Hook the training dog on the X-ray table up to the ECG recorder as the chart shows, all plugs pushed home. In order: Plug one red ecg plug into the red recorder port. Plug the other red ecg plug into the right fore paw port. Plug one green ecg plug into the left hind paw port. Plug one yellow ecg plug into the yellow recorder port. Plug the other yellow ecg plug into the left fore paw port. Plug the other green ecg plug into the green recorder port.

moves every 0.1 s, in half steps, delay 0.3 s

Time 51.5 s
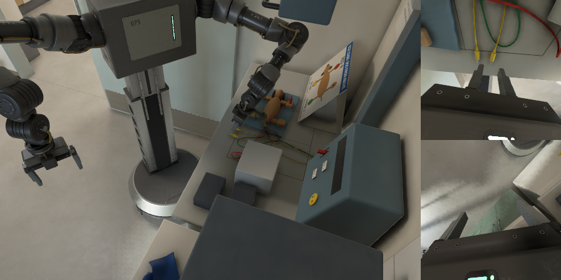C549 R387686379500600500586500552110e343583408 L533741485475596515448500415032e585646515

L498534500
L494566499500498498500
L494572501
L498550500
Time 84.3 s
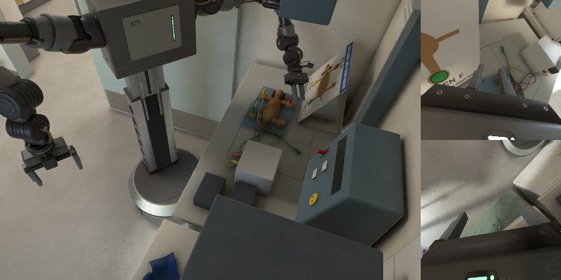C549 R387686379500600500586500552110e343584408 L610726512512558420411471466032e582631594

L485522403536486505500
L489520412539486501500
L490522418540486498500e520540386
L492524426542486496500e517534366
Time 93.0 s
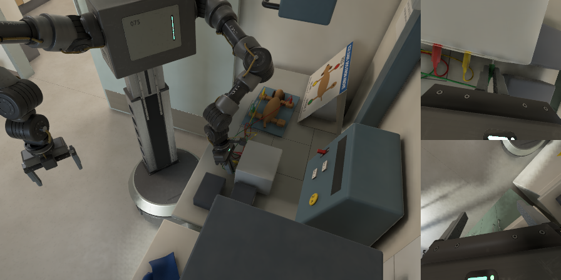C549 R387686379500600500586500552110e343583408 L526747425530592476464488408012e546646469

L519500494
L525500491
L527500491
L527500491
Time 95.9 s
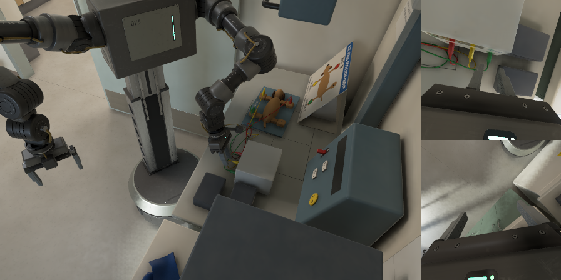C549 R387686379500600500586500552110e343583408 L520729428530592476462489408032e544631465

L481400496499496494500e452400503
L490412502498494500500
L497430505499494506500e506440519
L500454502499496506500e512454518
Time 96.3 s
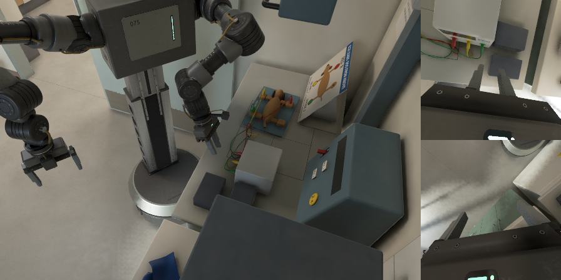C549 R386687379500600500586500552110e343584408 L509709425535591477460492409032e528609460

L502478500e506474511
L500496500500500502500e503492504
hold
L500500500
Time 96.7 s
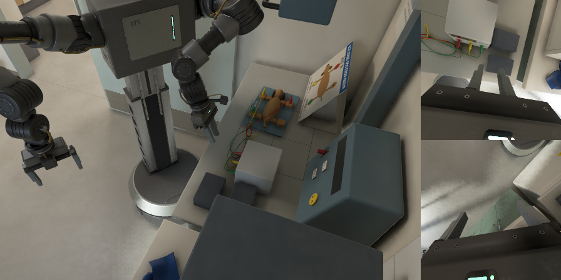C549 R387686379500600500586500552110e343584408 L508694426534591477463490408032e527595463

hold
hold
hold
hold
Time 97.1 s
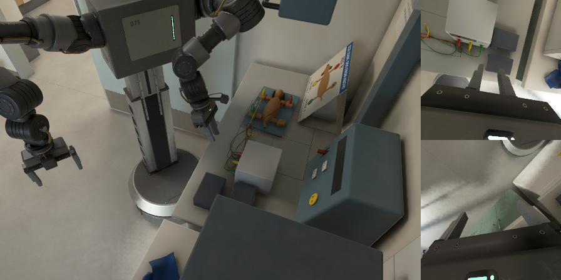C549 R387687379500600500586500552110e343584408 L507694426533591477463490408032e527594463

hold
hold
hold
hold
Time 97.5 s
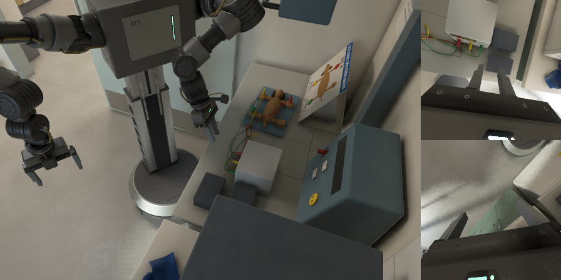C549 R387686379500600500586500552110e343584408 L508694426533591477463490408032e527594463

hold
hold
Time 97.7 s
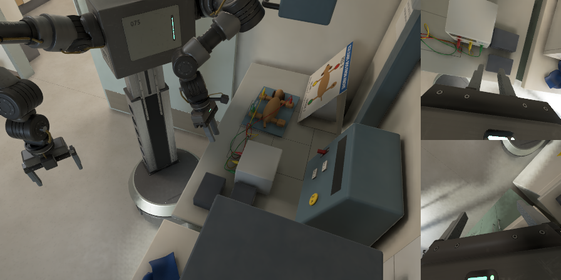C549 R387687379500600500586500552110e343584408 L508694426533591477463490408032e527594463

L500500500
done
